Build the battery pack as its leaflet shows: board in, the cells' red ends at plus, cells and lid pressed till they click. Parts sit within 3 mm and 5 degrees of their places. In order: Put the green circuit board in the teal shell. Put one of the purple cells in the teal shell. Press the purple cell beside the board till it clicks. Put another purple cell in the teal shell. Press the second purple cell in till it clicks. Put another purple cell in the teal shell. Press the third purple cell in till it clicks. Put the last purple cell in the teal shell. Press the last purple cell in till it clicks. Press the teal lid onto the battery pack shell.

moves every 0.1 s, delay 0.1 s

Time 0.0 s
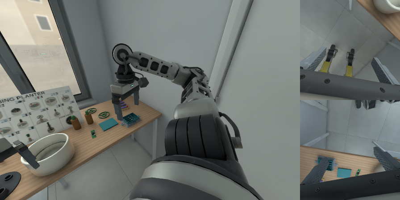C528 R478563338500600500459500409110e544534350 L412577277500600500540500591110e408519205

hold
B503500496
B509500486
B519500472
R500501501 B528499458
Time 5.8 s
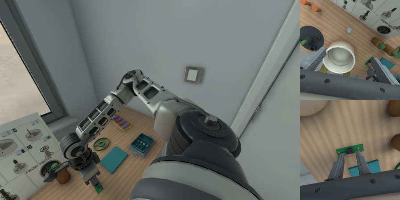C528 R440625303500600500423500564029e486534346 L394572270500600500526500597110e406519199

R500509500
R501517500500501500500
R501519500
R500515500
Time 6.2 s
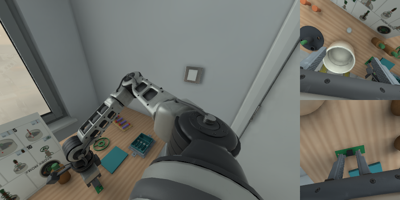C528 R441630303500600500424500565029e485536345 L394572270500600500526500597110e406519199

R500509500
hold
hold
hold
R500499500500500500478
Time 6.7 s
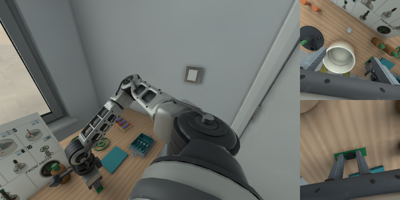C528 R441633303500600500424500564029e484538345 L394572270500600500526500597110e406519199

hold
R500500500
hold
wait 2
R500490501
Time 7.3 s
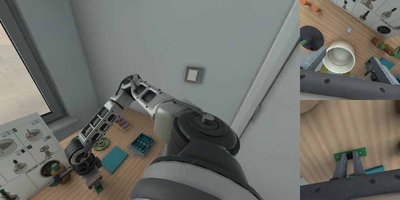C528 R441633303500600500424500564015e484538345 L394572270500600500526500597110e406519199

R502480503
R511474512499499500500
R522474524500498500500e540492516
R532483536500498500500e556498519
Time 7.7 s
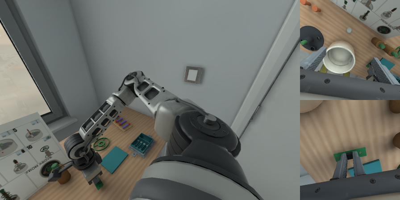C528 R443626305500600500423500564015e489535347 L394573270500600500526500597110e406519199

R538494543500497500500e565507516
R542500547500497499500e568510510
R543501548500497499500e568510503
R542500547500497499500
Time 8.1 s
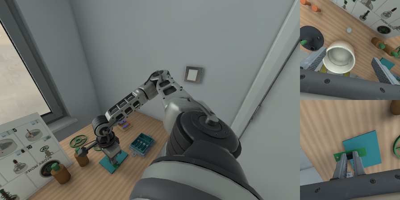C528 R458621322500600500421500561015e516536354 L394572270500600500526500597110e406519199

R542500547500497500500
R541500548501497500500
R541500547501497499500
R539500544
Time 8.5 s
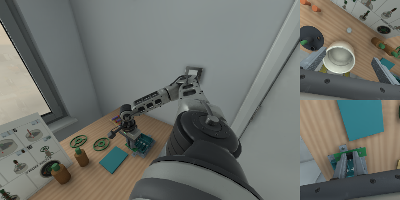C528 R476621343499600499418500557015e543540350 L394573270500600500526500597110e406519199

R535501539500498500500
R526503528500498500500
R516505518
R507504509
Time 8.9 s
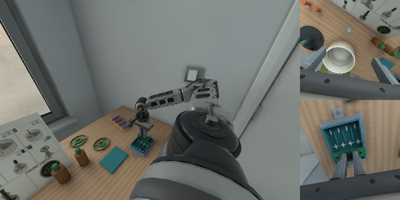C528 R490622359500600499416500555015e556542344 L394573270500600500526500597110e406519199

hold
hold
hold
R500505497
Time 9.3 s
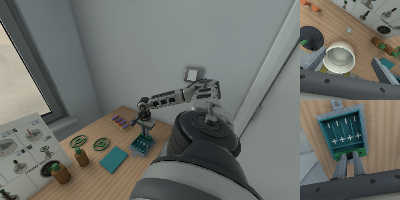C528 R492623361500600500416500555015e557542344 L394573270500600500526500597110e406519199

R501510496
R501512497
R500510499
R500509500
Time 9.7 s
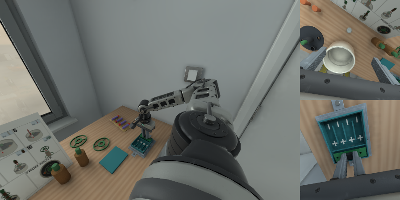C528 R493627360500600500416500555015e556542344 L394573270500600500526500597110e406519199

R500508500
R500505500
hold
hold
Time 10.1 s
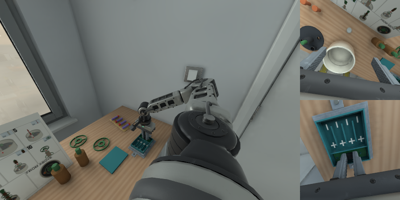C528 R493629360500600500416500555015e555542345 L394573270500600500526500597110e406519199

R500501500500500500510
hold
hold
hold
hold
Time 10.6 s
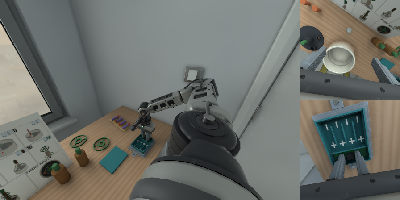C528 R493630360500600500416500555025e555542345 L394573270500600500526500597110e406519199

hold
R500490500
R498481501500502500500
R492478506500511500500
R484482513500521500500
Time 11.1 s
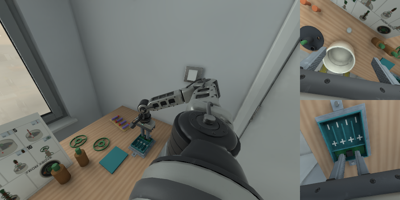C528 R492625360500600500418500557025e556542344 L394573270500600500526500597110e406519199

R478490518500528500500
R476497520500531500518
R475500521500533500500
R475500521500533500518
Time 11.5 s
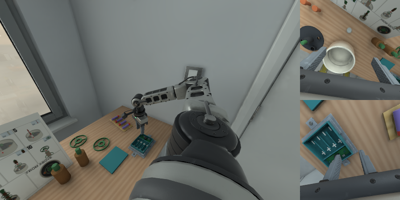C528 R483621368500600500448500586043e549541348 L394573270500600500526500597110e406519199

R474500521500533500500
R474500521500533500518
R475500521501533500500e468496507 Le500501500
R475500521501533500500
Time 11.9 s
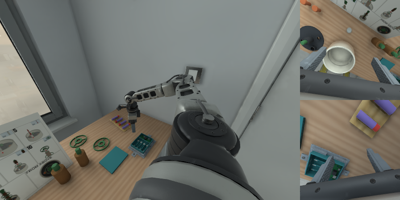C528 R472621377500600499496501600079e536540352 L394573270500600500526500597110e406519199

R475499521501533500500
R476500520500532500500
R477500519500530500500
R479500517501527500500
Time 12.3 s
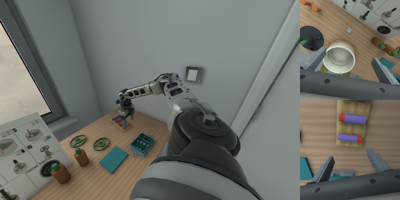C528 R461621386500600499543500590079e522539354 L394572270500600500526500597110e406519199

R485503513501520500500
R490505509500513501500
R495504504500507501500
hold
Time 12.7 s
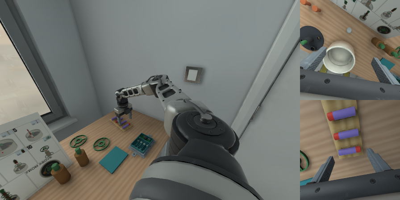C528 R455622391500600499565501576079e511540353 L394572270500600500526500597110e406519199

hold
hold
R502509498
R503516496
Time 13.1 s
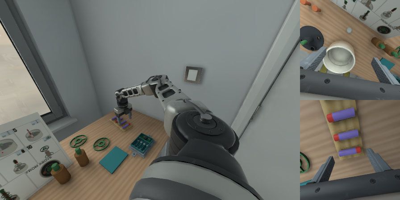C528 R455622391499600500566500575079e511541353 L394572270500600500526500597110e406519199

R502518497500500499500
R500515499
R500509500
hold
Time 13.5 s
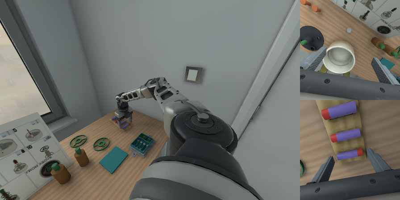C528 R456629390501600500566500575079e510543353 L394572270500600500526500597110e406519199

hold
hold
R500500500500500500473
hold
hold
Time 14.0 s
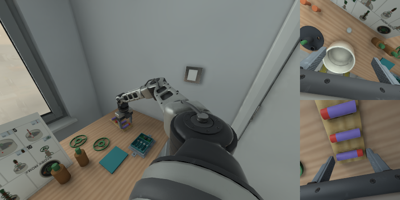C528 R456630390500600500566500575064e510544353 L394572270500600500526500597110e406519199

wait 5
R501500500
hold
hold
hold
R501492499
R502483497
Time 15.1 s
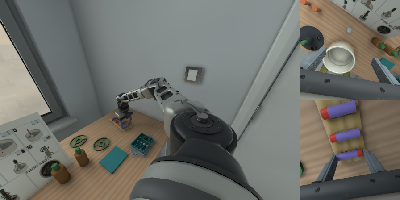C528 R456629390500600500566500575064e510544353 L394572270500600500526500597110e406519199

R506477489500499500500
R513476479500497500500e530484502 Le500500499
R522484467500496500500
R527495457500495500500
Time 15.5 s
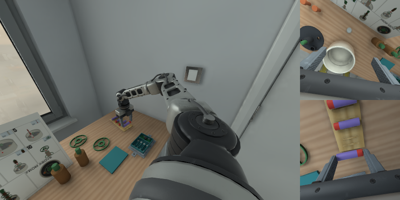C528 R460620383500600501564500577064e518539354 L394573270500600500526500597110e406519199

R530500453499495500500
R530500453499495500500
R527500457499495500500
R523501463499496500500
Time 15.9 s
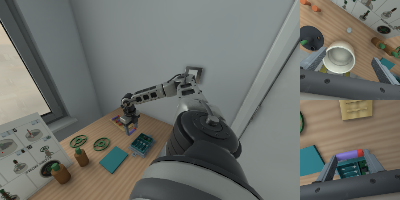C528 R473620364500600501558500582064e537539352 L394573270500600500526500597110e406519199

R516504474
R510506484500498499500
R505504493
hold
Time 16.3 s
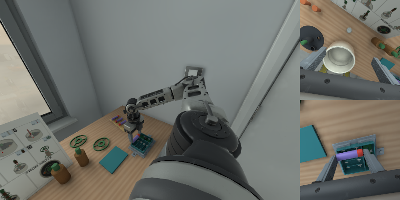C528 R479621354500600500555500584064e546540349 L394573270500600500526500597110e406519199

R500500500
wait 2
R500507500
R499514500
R499515500
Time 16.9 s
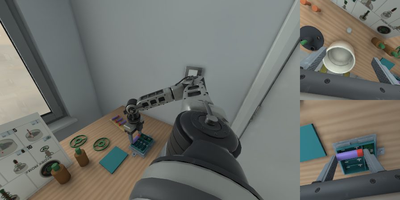C528 R479622354500600500555500584064e545541349 L394572270500600500526500597110e406519199

R500512500500499501510
R501507500500499501508
hold
hold
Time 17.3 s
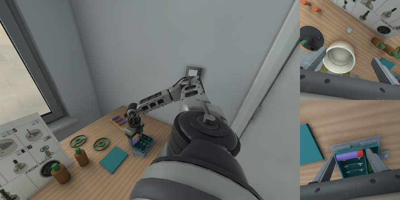C528 R479628354500600500554500584072e544541350 L394572270500600500526500597110e406519199

hold
hold
R500496500
R500492499
R501493498
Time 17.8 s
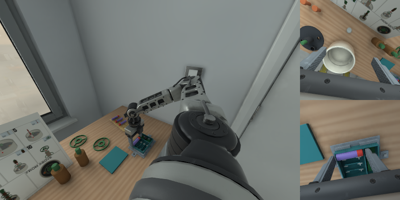C528 R479626354500600500554500584072e544541350 L394573270500600500526500597110e406519199

R503497498
hold
hold
R500500500500500499464
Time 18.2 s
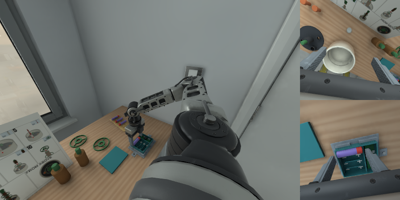C528 R480625353499600500554500584072e546541349 L394572270500600500526500597110e406519199

hold
hold
hold
R500501500
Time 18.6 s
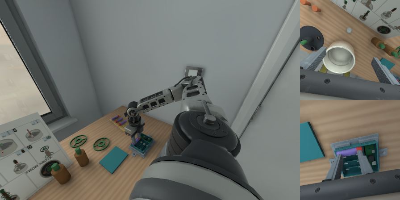C528 R480625353500600500554500584036e545541349 L394573270500600500526500597110e406519199

R500505500
R501509500
R501511500
R500511500
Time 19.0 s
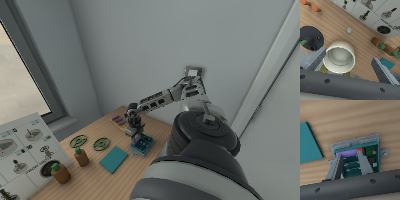C528 R480627353500600500554500584036e544541350 L394572270500600500526500597110e406519199

R500509500
hold
hold
R501497500
R499488503500500501500
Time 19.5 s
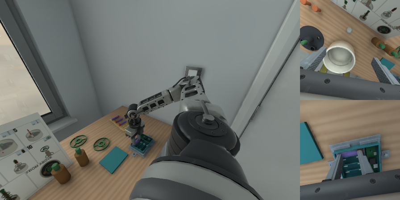C528 R479628353500600500554500584036e544541350 L394573270500600500526500597110e406519199

R487483517504502505500
R476485532508504510500
R466492545511504513500
R462497553513505515514
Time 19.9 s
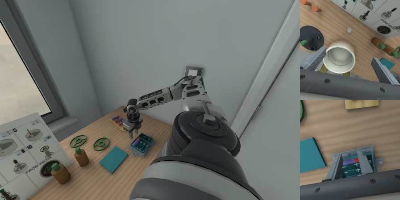C528 R473622363490599508557499582036e545540350 L394572270500600500526500597110e406519199

R461498555513505517500
R461498554513505517521
R463497551512505516500e477498506
R467498545511504515514e477499505
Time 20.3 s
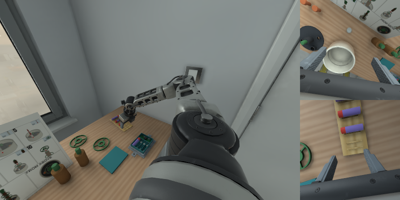C528 R456622385469591527563498577065e537541352 L394572270500600500526500597110e406519199

R476500534508502512500e480500504
R486504521505501507500e487504501
R493503510503501504500e493502501
hold
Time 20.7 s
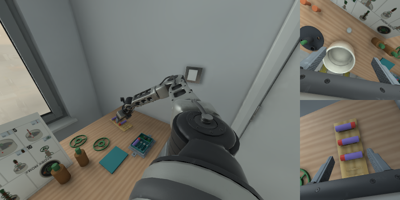C528 R447622398458583537566500575079e528541353 L394572270500600500526500597110e406519199

hold
hold
R501508498
R502516496
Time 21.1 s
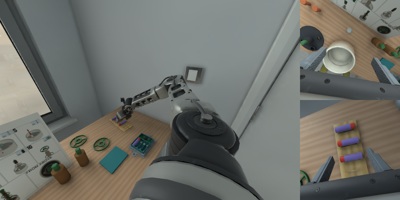C528 R447623398457582538566500575079e528541354 L394573270500600500526500597110e406519199

R502519496
R501515499
R501508500
hold
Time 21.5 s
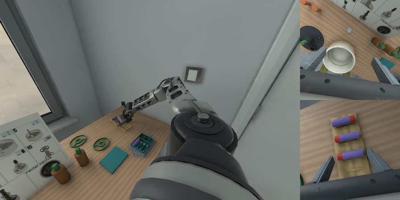C528 R448630397457582538566500575079e526543354 L394573270500600500526500597110e406519199

hold
R500500500
R500500500500499500473
hold
hold
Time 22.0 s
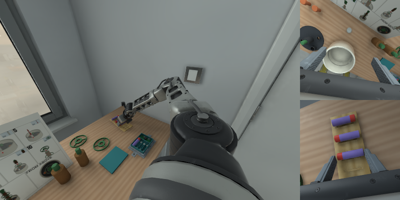C528 R448630397457582537566500576064e526543354 L394573270500600500526500597110e406519199

hold
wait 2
R500491500500500499500
R501482498501498498500
R504477494503490494500
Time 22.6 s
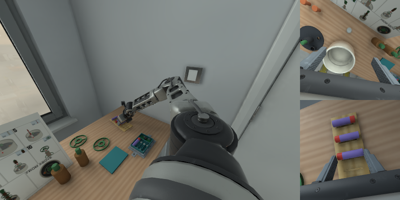C528 R448628397458583537565499576064e526543353 L394573270500600500526500597110e406519199

R508477490506482490500
R510483487508477487500
R511491485508475486500
R512497485508473485500
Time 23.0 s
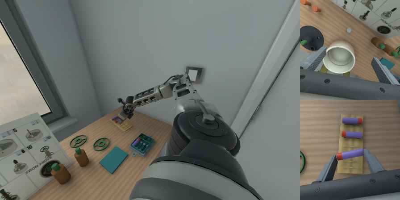C528 R451619392461586534541483590064e533540353 L394573270500600500526500597110e406519199

R512500485508472485500
R512500485507472486500
R512501485507472486500
R512501485507472487500
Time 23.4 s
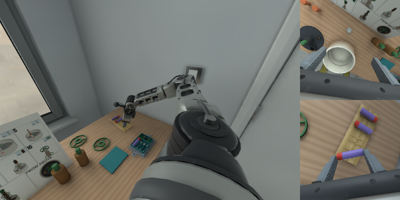C528 R457619386467590529497468595064e537540352 L394573270500600500526500597110e406519199

R512501485506471487500
R511500484505471487500
R511500484505471488500
R512501485504471489500
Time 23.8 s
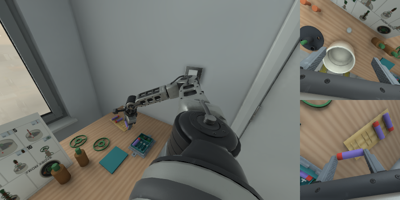C528 R462619379473593524453465581064e541540351 L394573270500600500526500597110e406519199

R512501485504470489500
R512501485503470489500
R512501484503470489500
R512501484503470490500
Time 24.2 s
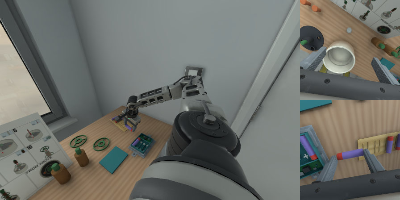C528 R467620373479596519418472550064e544540350 L394573270500600500526500597110e406519199

R512500485502469491500
R512500485501469491500
R512500485501469491500
R512500484501469491500
